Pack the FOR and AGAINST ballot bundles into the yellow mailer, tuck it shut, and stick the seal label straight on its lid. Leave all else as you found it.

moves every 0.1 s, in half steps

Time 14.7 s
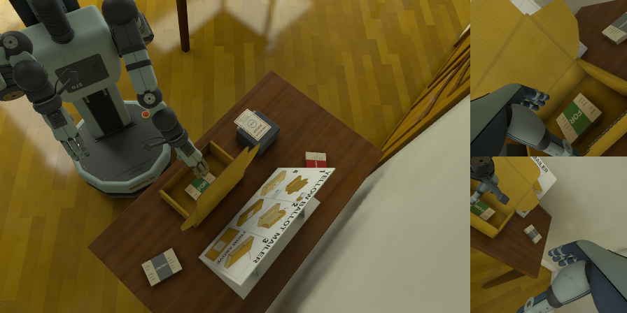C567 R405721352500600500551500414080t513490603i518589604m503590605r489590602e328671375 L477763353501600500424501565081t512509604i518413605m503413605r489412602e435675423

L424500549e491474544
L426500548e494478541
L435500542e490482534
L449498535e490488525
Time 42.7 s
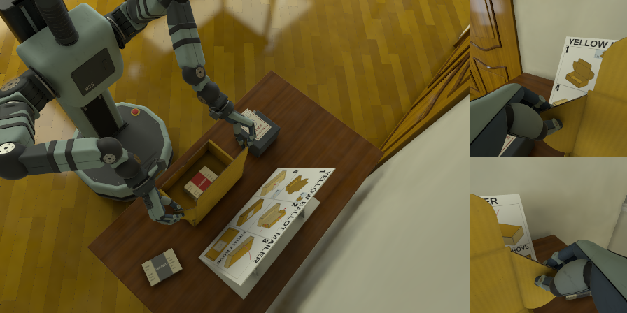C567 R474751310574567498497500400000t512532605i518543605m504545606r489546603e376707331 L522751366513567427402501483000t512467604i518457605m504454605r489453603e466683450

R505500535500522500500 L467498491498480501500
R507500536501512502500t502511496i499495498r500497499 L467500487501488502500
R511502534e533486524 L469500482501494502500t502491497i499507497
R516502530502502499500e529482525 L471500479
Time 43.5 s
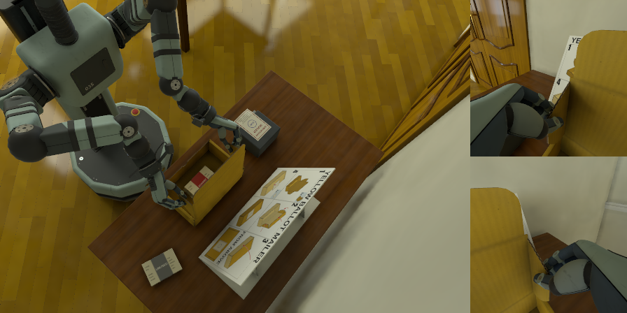C567 R475751320574566487485498401001t516534604i518550607m503546607r490542601e387700340 L511752363523566429404502471002t516466604i518450606m504454605r490458601e458682441

R484528532502494499500e497492503 L465524509498506501500
R484532530502494499500e498490507 L469530510
R486534529502494499500e502496506 L471534509499506503500
R485536527502494499500e507498506 L471536509496506501500
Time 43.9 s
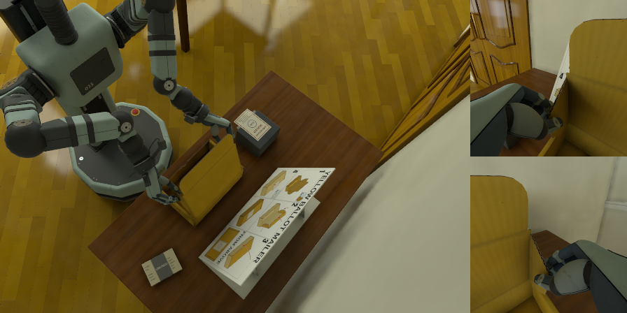C567 R470756325575564487486497401003t514534604i518552607m503547607r490542601e386697341 L506757367524565428404503472003t515466604i519448607m504453605r490458601e457682441

R486538525501496497500e511494511 L473538508496504500500
R488540524499496496500t498508497e514500509 L474540506495504498500
R489538521498496494500e519504510 L478538504495504498500
R495528515e513504506 L485528499t498493498i498514496
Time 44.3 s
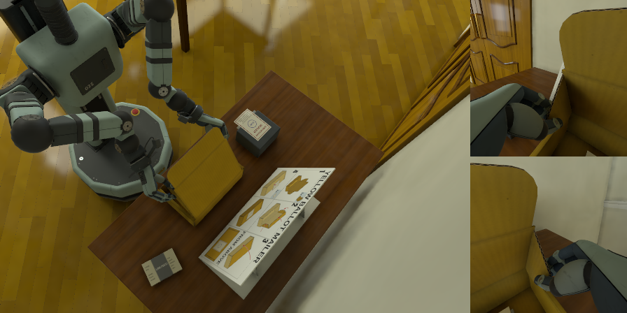C567 R466763329578560486487494401004t513533604i518552607m503547607r490542601e389696344 L502764371526561425404506472004t514466604i519447607m504453605r490458601e456684437

L492514495499504503500
hold
R504506505 L495506493
Rt499508498i499487496 Lt500493498m500503499
R502512506502496499500t499506499i499488497m500494497 L495512498499504503500t500495498i499513496m500502499r500499500
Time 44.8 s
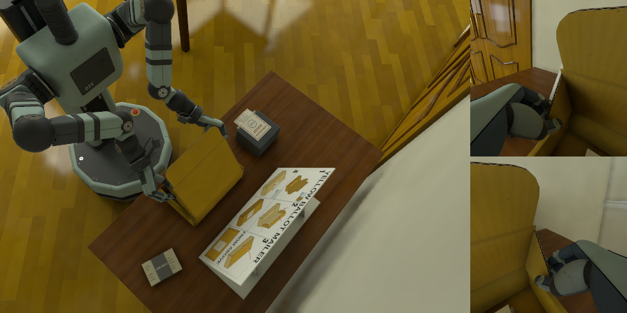C567 R466764329579560486486494401004t513532604i518552607m503547607r490542601e390696345 L501764371526560424404506472005t513467604i518447607m503453605r490458601e456684437

R498518505499496498500t499504499i499489497 L494518500497504499500t499496499i499512497m500501500
R495522504499496498500i500490497r500501500 L494522502497504499500t499497499
R495522504499496498500t500505499m501496498e508502505 L494522502497504499500i499511497r500499501
R493520505499496496500i500491497e510498509 L497522503497504497500t500497499i499510497
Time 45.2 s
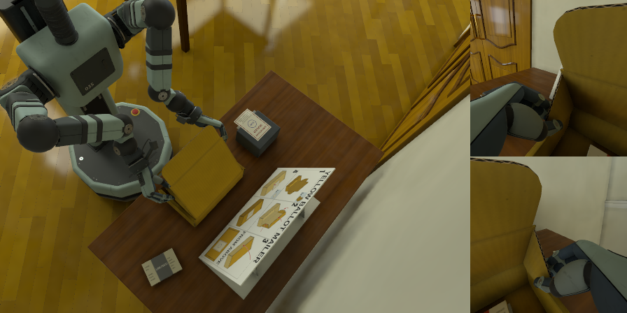C567 R465767330580558485488492401006t512530605i519552607m503546606r490543601e392697345 L501768372527558423404509473005t512469604i519448607m503454606r490457602e457687434

R493518505499496496500t500505499e508502505 L498520505497504497500m500499500
R497512503499496498500r500501501e504502500 L497514503497504499500m500501499
R499506503i499492498
Rt501505499 Lt501497500
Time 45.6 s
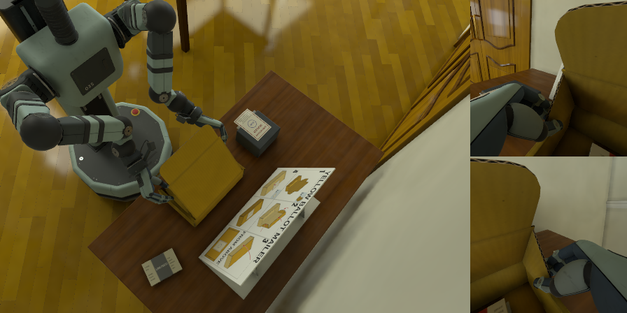C567 R464769329582556485489490401006t512530605i518551607m504547606r490544602e393697347 L501769373527556421404510475005t512469604i519449607m503454605r490456602e457688432

hold
Rt501504499i499494498m500497499 Lm500500501
Rt500501500i500498500m500499500
R500502504t499500500i500501500m500501500 Li499508498
Rt500499500r500501500
R499500503i500500499m500501500r500502500
R497500503t500499500i500500499m500501500
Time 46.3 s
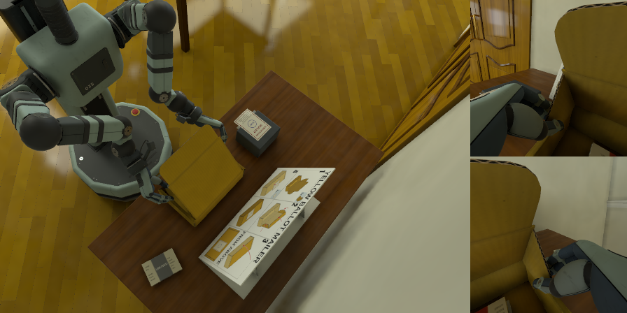C567 R464769330581556486489491401010t512528605i518554607m504548607r490545602e393697346 L501769373527556421404510475006t513470605i518448607m503454606r490456602e457688433

Rt500497500i500502500m500503500r500504500
R497498503t500494499i500504499m500509499r500507500
Rt500492499i499506498m500510499r500511500
R497498503t500491499i499508497m500511498
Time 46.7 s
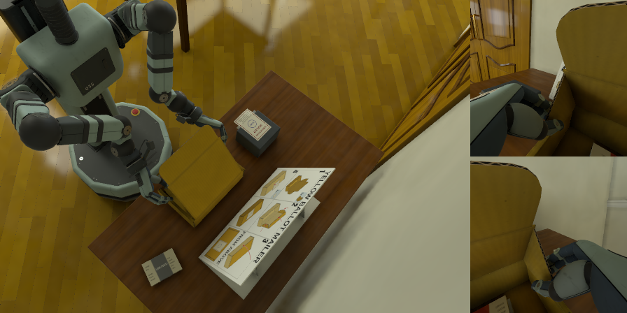C567 R463769330581556486490491401020t512524605i518558606m504555606r490552602e393697346 L501769373526556421404510475005t513469605i518449607m503454606r490456602e457688433

R493496505t500490500i499510498m500509499r500511500
R479488512t500489500i500509500m500510500r500509500e499484515
R462480517t500489500i500509501m500510500r500510500e491472521
R446474506t500488500i500509501m500511500r500512500e467472502
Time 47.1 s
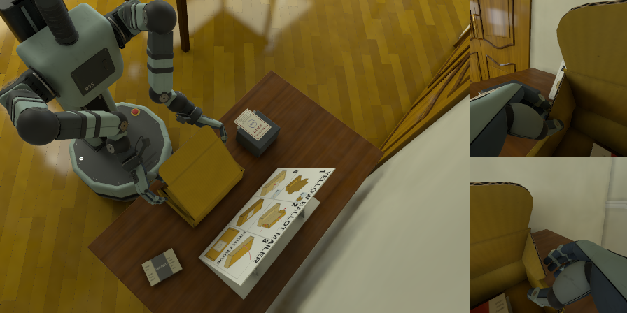C567 R460767332581556486490491401040t512514605i518567605m504565605r490562602e392693349 L501770373526556421404510475005t513469605i518449607m503454606r490456602e457688433

R437470488498500501500t500488500i500510501m500511500r500513500e440474478
R441462476492492507500t501488500i500510500m500511500r500515500
R454456475487482516500t501488500i500510500m500511500r500513499
R473454487482474520500t500489499i500509499m500511500r500513500
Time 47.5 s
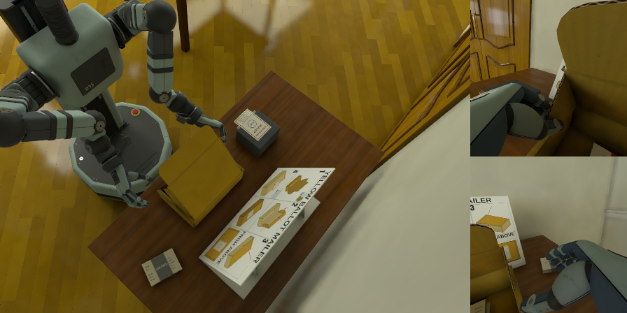C567 R447759328579560489497485401071t513497605i518581606m504580605r489580603e372688343 L501770373526556421404510475005t514469605i518449607m503454606r490456602e457688433

R490454497476468522500t500492499i500508499m500509500r500507500
R501454502475466525500r500505500
R506456504475468525500r500503500
R509460507475468525500
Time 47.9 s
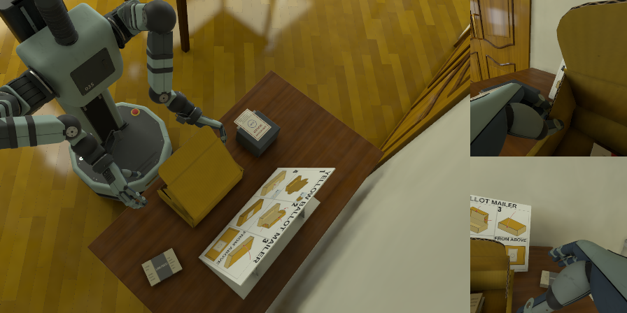C567 R446749328569572495524470408080t513490603i518588605m504589605r489589602e353689338 L501770372526556421404510475005t514469605i518449607m503454606r490456602e457688433

R513462512475468525500 Lt498497499
R521466520475466525500
R529472530475466525500
R543478545475468525500
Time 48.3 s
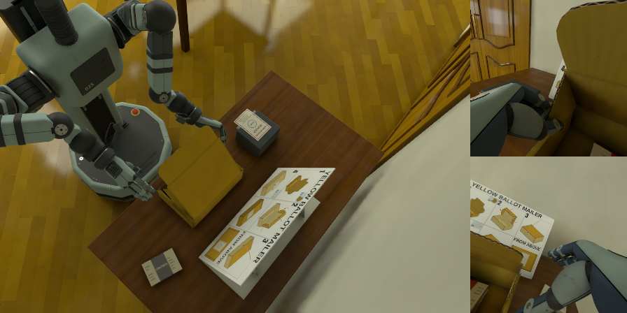C567 R450743332556583496552462424080t513490603i518588605m504589605r489590602e349688339 L501770372526556421404510475005t513469605i518449607m503454606r490456602e457688433

R555484560475468525500e557472525
R563488568475468525500e570474531
R565492573477468524500
R564496576477468524500
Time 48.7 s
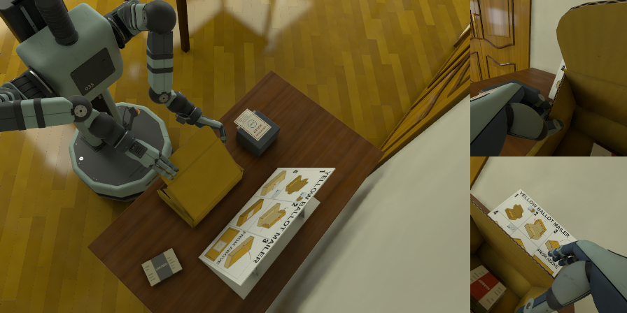C567 R461740344542590492573461444080t513490603i518588605m504589605r489590602e363681347 L501770372526556421404510475005t513469605i518449607m503454606r490456602e457688433

R556498573478470521500
R523514560487482516500
R491530542495492508500
R483522522
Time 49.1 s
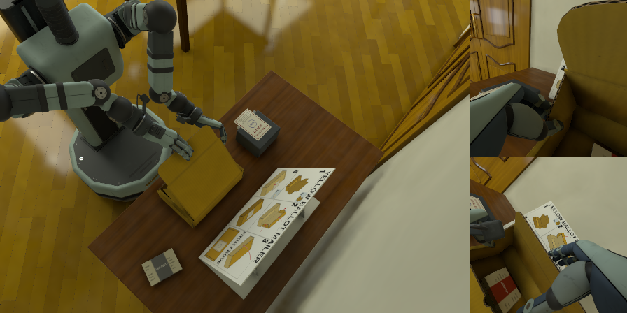C567 R469744359530594487587467463080t513490603i518588605m504589605r489590602e373678354 L501770372526556421404509475005t513470605i518450607m503454606r490456602e457688433

hold
hold
hold
Ri500501500
Ri500502499
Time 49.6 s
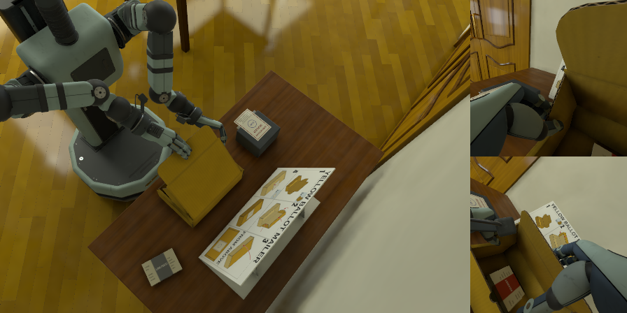C567 R468744359531594487587467464080t513490603i518588605m504589605r489590602e373678354 L501770372526556421404509475005t513470605i518450607m503454606r490456602e457688433

R499498503
Ri500501500 Lt500497499m500501499
hold
R498498501
hold
Ri500499500
hold
R499498503
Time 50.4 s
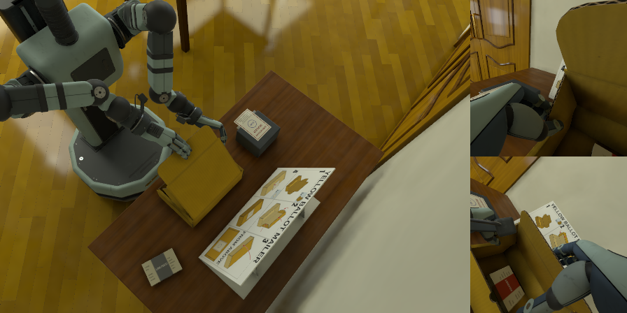C567 R468744359531594487587467464080t513490603i518589604m504589605r489590602e372678354 L501770372526556421404509475005t513469605i518450607m503455605r490456602e457688433

hold
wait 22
R496500501501500502500 Li499506498
L497498503t500499500i500502499
R496500501500502500500 Lt500501500i500499500
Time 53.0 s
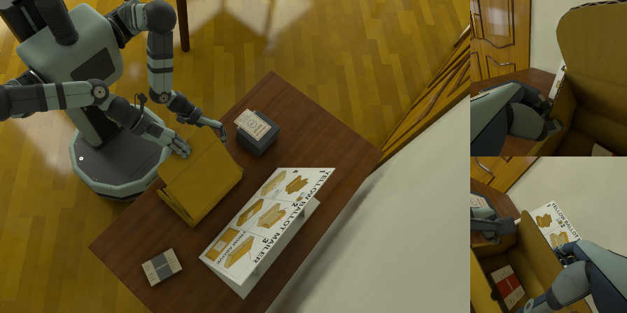C567 R468744359530595488587468463080t513490603i518589604m504589605r489590602e372678354 L501770373526556421404509475005t513470605i518450607m503455605r490456602e457688433

R494502502 L497498503m500499500r500499500
L495498504t500501500i500499500m500498500r500498500
R494502502 Lt500501500i500499500
R494502502 L497496503t500503500i500498500m500497500r500497500
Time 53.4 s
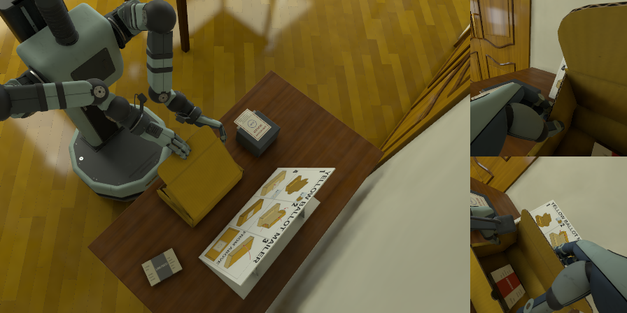C567 R467745359530595487587468463080t513490603i518590603m504589605r489590602e372678354 L500770373526556421404509475008t513471605i518448607m503453605r490455602e457688433

R494502502501502502500i500498501 Lt500506500i500494499m500494500r500493500
R494502502 L497496503t500508500i500493499m500490500r500489500
R494502502i500497501 L494496507t500510500i500492499m500488501r500486500
R494504502i500496501 L485488521t499511499i500491499m500488500r500490500
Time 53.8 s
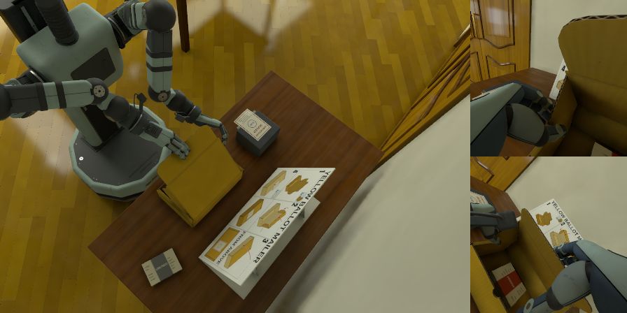C567 R466745360529595487587468462080t513489603i518591603m504590605r489590602e372678355 L500769374526556421404509475023t513478605i518441606m503444605r490445602e457687433

L476480537t499512499i500491499m500488500r500488500
R494502502501502502500i499496501 L489472556t500512500i500490500m500489500r500487500
R493504503i499494502 L511470567502502499500t500512500i500489500m500489500r500486500
R489518515501500502500i499493502 L534480549510516494500t500512500i500489500m500489500r500487500
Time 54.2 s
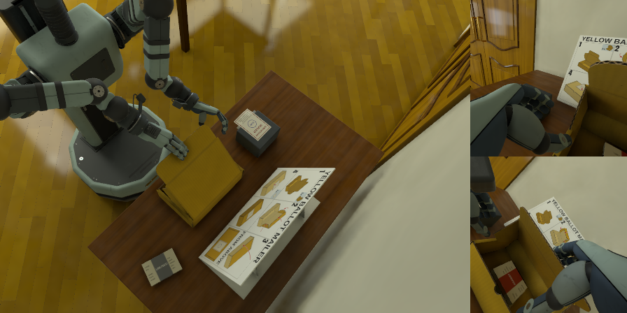C567 R465746360528595488587469461080t513489603i518590604m504590605r489590602e372678355 L498764385526557422404510476050t513492605i518430606m503430605r490430602e456681442

R483532524501500504500i499491502 L548492524516528487500t500512500i500489500m500488500r500488500e565494601
R485538527i499492502 L551500498519534482500t500512500i499489500m500488500r500490500e561510586
R484536525501500504500i500493502 L547506477522536479500t500511499i499490499m500488500r500491500e552522561
R484538525502500506500i500494502 L545508467524538478500i500492499m500491500r500493500e542528537
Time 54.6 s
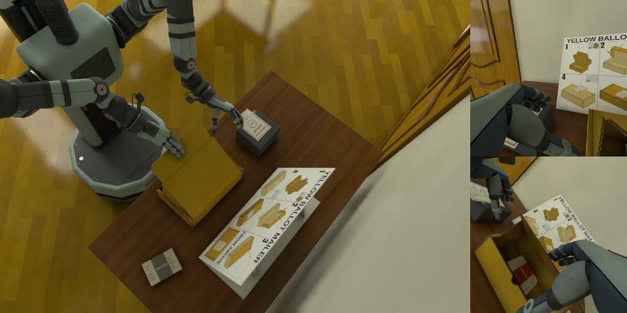C567 R462753364527596488587471461080t513490603i516584605m504590605r489590602e375678356 L508764386516564425402521497076t512506605i518417606m503417606r490417603e469682460

R489544526502500506500i501494501 L546508465525542477500r500494499e534528517
R493548526502500506500i501494501 L548510462527544477500e529528497
R497548527502500506500 L549512462527544477500
R499548524503498507500i501498501 L545512461525542477500r500499500
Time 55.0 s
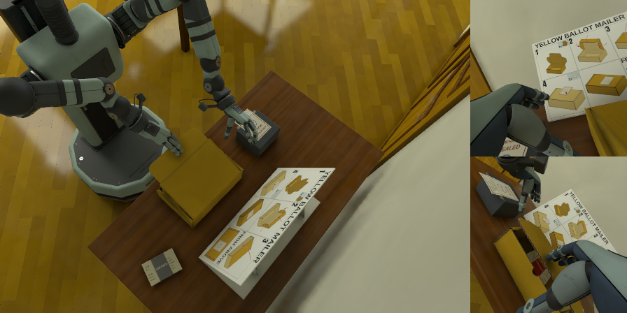C567 R461764370522597490588476460080t513490603i517579606m504590605r489590602e383679360 L520767377505577437414535537081t512510603i518412605m503410606r490410602e475688461

R498546522505498507500 L538512460525542477500
R498546518505500507500i501499500e539524500 L527512459527542477500
R501542514502500506500i501500500e539526500 L514512458527542477500
R502538510501500504500 L500514455525542477500
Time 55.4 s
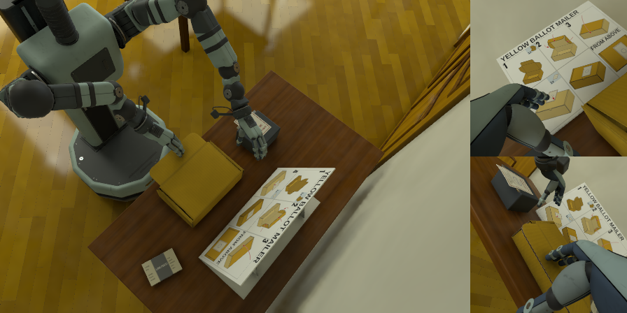C567 R461773374518598492590481460080t513490603i517579607m504590605r489590602e391684361 L526770370501587451434538565081t512510603i518413605m503410606r490410602e478694453

R500534506i501500500 L491516454524542478500
R500528504i501501500 L483518455524540478500
R497528503501500502500 L478520455525540477500
R498532501i500507499 L477530464519530484500
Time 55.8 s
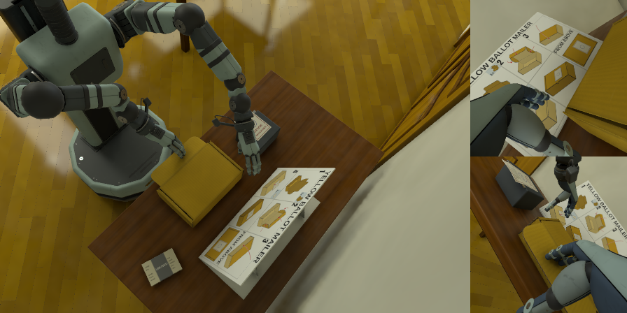C567 R461779376518598492589480460080t513490603i518580607m502592604r489590602e396686362 L523774359504595470470530591081t512510603i518413605m503410606r490410602e476701442

R499534498i500508498 L481544478510516492500
R501534497i499508498m502495502 L477540492505506496500
R503532497m502493503 L472526505501502497500
R506528493 L479510506
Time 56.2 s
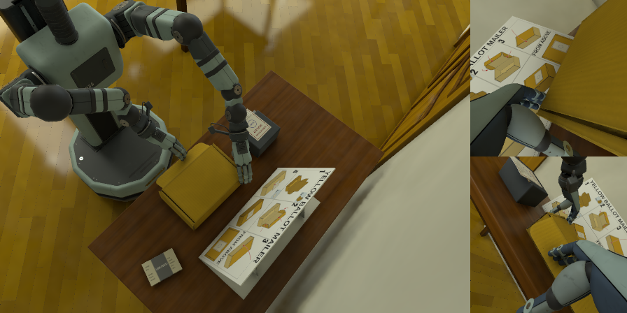C567 R461784375518598491589480460080t513490603i518588605m503591605r489591602e399690362 L519782356506596474478526594081t512510603i517412604m503410606r490410602e475703437

R506518493m500499501r500498500
R502504499m500501500
R497484508r501498501 Li503504502
R496466512503498501500r501498501
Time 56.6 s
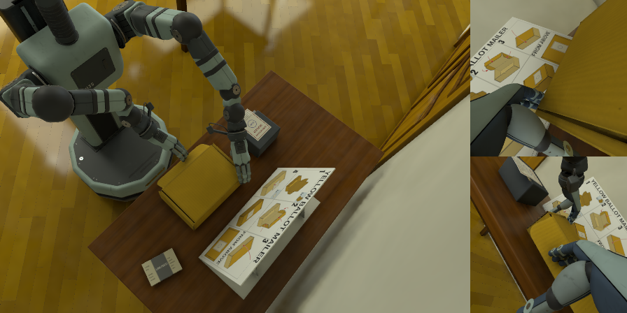C567 R462785375518598491589480460080t513490603i517589604m504589606r489590602e399689362 L518782357507596474478527594081t512510603i515408603m503410606r490410602e475703437

R501454513501500497500m499501499 Li503505502
R513450506499500496500m499502499r500501500 Li504505502
R524452501497500493500 L494502502i503505502
R533458498496502491500m500501500
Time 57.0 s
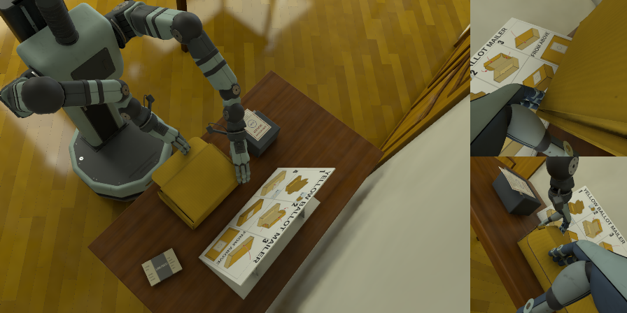C567 R465774377521597490589477460080t513490603i517589604m503589605r490590602e395684364 L517783357507596474478527594081t512510603i518410604m503410606r490410602e475703437

R538468498496506489500
R540482497492510486500 Li502505502
R542498497492516484500
R530504499495512487500 Li500502501
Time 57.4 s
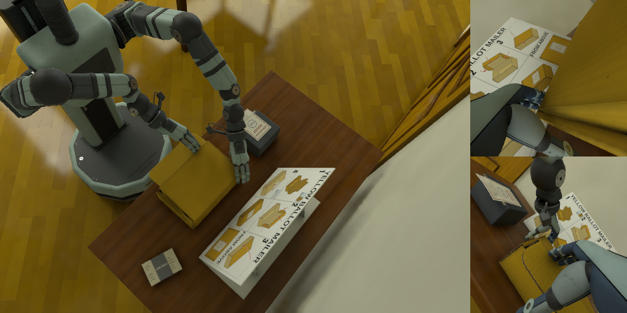C567 R475770376529594484583467455080t513490603i517589604m503590605r490591602e400685371 L517783357506596474478527594081t512510603i520413605m503410606r490410602e475703437

R511502500498504494500
Li499501500
Li499500500
Li499499500
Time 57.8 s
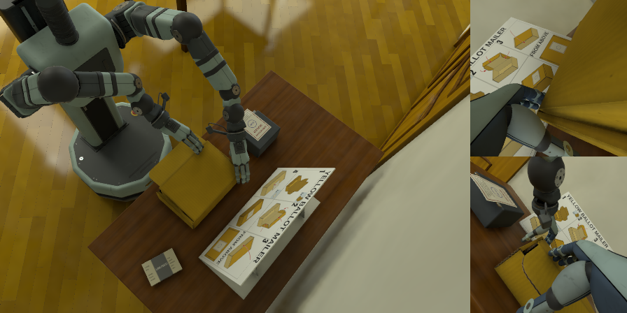C567 R477770375531593482581464453080t513490603i517589604m503590605r490591602e402686373 L517783357506596474478527594081t512510603i519414605m503410606r490410602e475702437

Li499498499
L498498501i499498499
L496496501i500497499
hold
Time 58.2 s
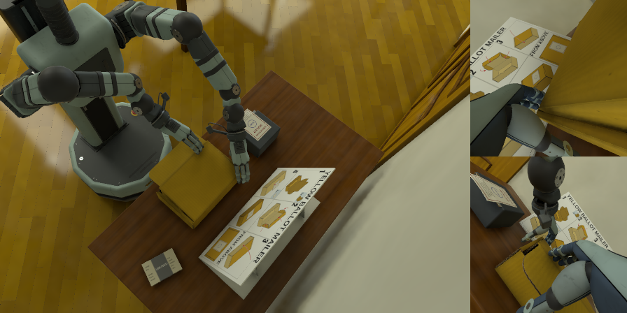C567 R477770375531593482581464453080t513490603i517589604m503590605r490591602e402686373 L517783357506596474478526594081t512510603i518412604m503410606r490410602e475702437

hold
hold
R504500488 L496498500500498500500
R510504477501498502500e498514468 L493500498500496500500
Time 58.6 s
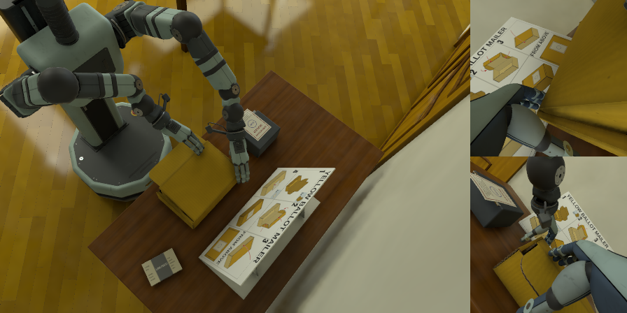C567 R478770374531593482581464454080t513490603i517589604m503590605r490591602e402686372 L516783357506596474477527594081t512510603i518410604m503410606r490410602e474702437

R513502473499496498500 L493500498500496500500
R513498478498498494500
R512494482495500491500
R514492486493500488500
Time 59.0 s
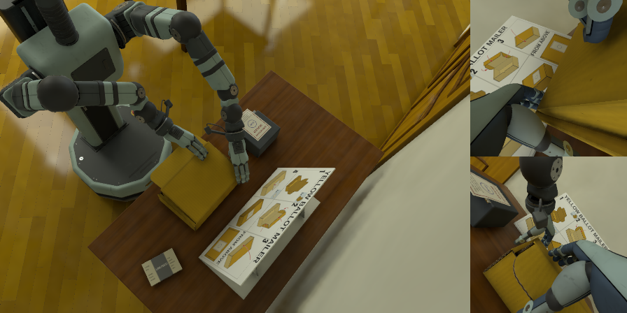C567 R481770369535592480580460456080t513486602i517589604m503590605r490591602e402688368 L516783357507596474476527593081t512510603i517408603m503410606r490410602e474702437

R516492485493500488500 Li500502501
R515492483494500490500t500505502 Li501504502
R516494481495500491500 Li501505502
R519496482497500493500t499508503
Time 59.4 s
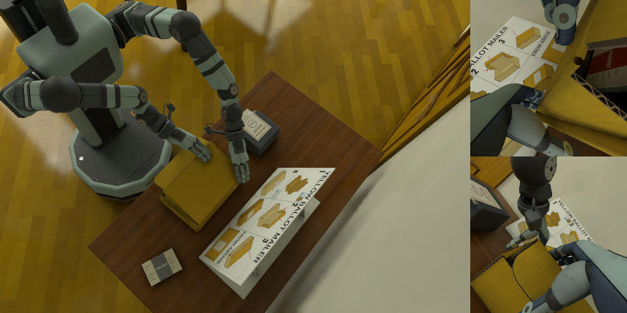C567 R484769366541588477577453458080t513483601i517589604m503590605r490591602e403689368 L516782357507596474476527593081t512510603i516407603m503410606r490410602e474701437

R519496482499500496500t499510503 Li502507503
R521496481500500500500t499511504 Li503508503
R521500481502500506500t499512504 Li503509504
R519504482505500509500t499512504
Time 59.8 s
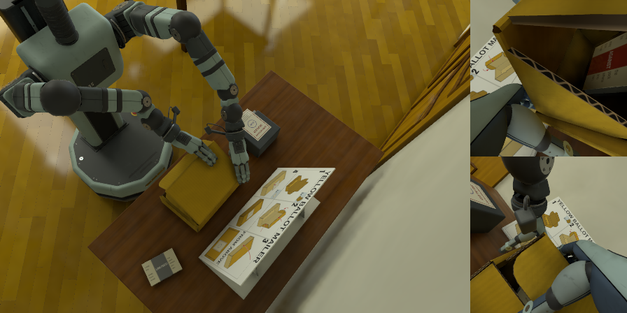C567 R489768363540589478578454458080t513485602i517592603m503592605r490591602e403690366 L517782357507596474475527593081t512510603i516407603m503410606r490410602e474702437

R512504487505500507500t499513504m500497501 Li503510504
Rt499513504i501495502 L493506503i504510504
Rt499513503i501494502m501495501r500499500 Li504510504
Rt499512503i501493503 Li504510504
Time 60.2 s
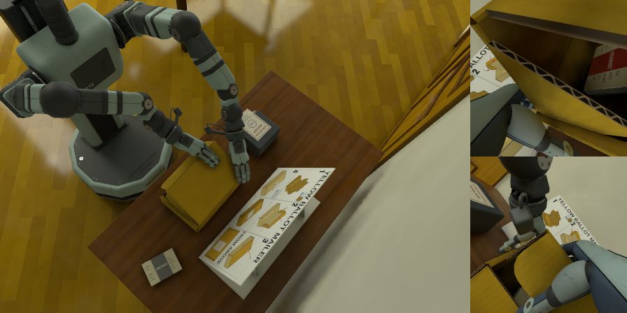C567 R490768362540589478578455457080t513489603i518593603m503593605r490591602e403691365 L517782357507596474475527593081t512510603i517409603m503410606r490410602e474701437

Ri501492503m500494501 Li503511504
Ri500492503m500494501
Ri500492503 Li503511504
R499504498502500506500t499515503r500498500
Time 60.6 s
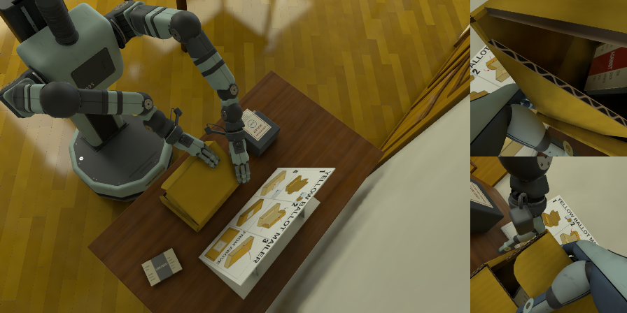C567 R490768361540589478578455457080t513490603i518592603m503592604r490590602e403691365 L517782357507596473475528593081t512510603i517410604m503410606r490410602e474701437

R502498493502498506500t500524503i500487504m500492501r500495500
R504490488503494507500t500535502i499480505m500488502r500494500 Li503511504
R509494486510496520500t500536500i499477505m500487502r500494501
R513500484516498530500i499476504m500486501r500493501
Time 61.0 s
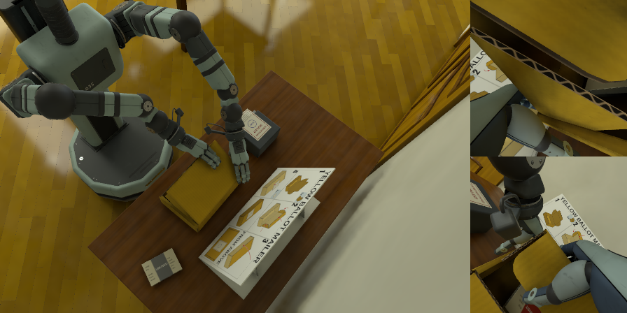C567 R492766359533593483583463457056t514513606i517581607m504582606r490584602e401690364 L516782357507596473475528593081t512510603i518412605m503410606r490410602e474701437

R512504487517500532500t499521497i500478503m500491500
R509498490513500529500t500521492i500481498m500483497r500498500
R507498491512500525500t500514495i500482497m500486499r500499500
R505500492511500522500t499507497i500487497m500490499 Li502508503
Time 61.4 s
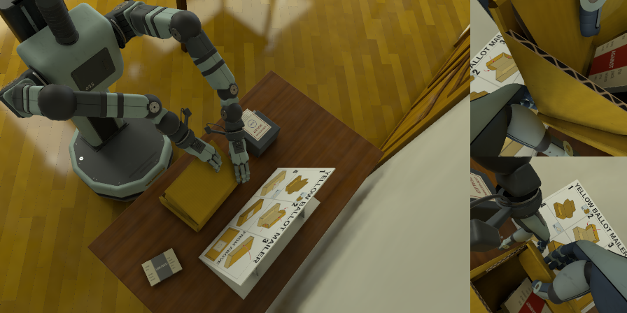C567 R494764357516598492587482455032t513524603i518569606m504568604r490581603e402691364 L516782357507596473475528593081t512510603i519413605m503410606r490410602e474701437

R503502492508500514500t499500500i500493499m500498501r500501500 Li501507502
R502506493t499499500i500496499m500500501
R498510494t499500500i500497500m500501501 Li501507502
R496512495500500500500t499501500i500498500m500501501r500501499
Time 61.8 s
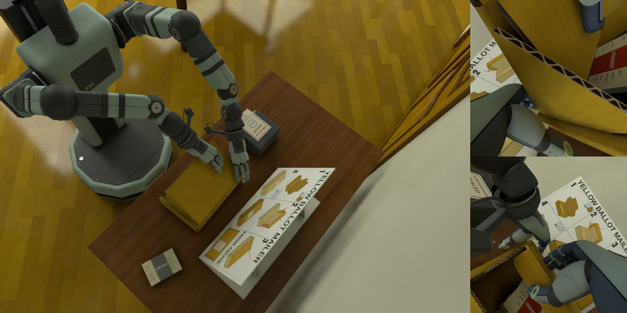C567 R495764357513599494588486455039t514517604i518568605m504569605r490581603e403692364 L516782357507596473475528593081t512510603i519413605m503410606r490410602e474701437

R493516498496500495500t498502500i499499500m500501501r500502499 Li501506502
R487518501494500490500t498502500m500501500
R486520503492500486500t498502500r499500500 Li501505502
R484520504492500486500i500499500r500499500
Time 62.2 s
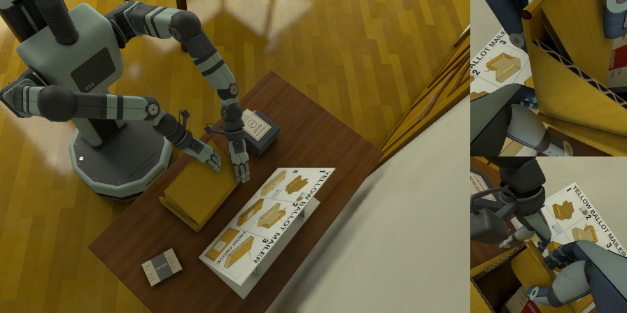C567 R493767358523597488586474456043t514514605i518570605m504570605r489583602e402691363 L516782357507596473476528593081t512510603i518412605m503410606r490410602e474701437

R485518506495502491500 Li500505502
R485516506t498503499
R484516508504500511500 Li500504501
R484516508510500520500t499503499
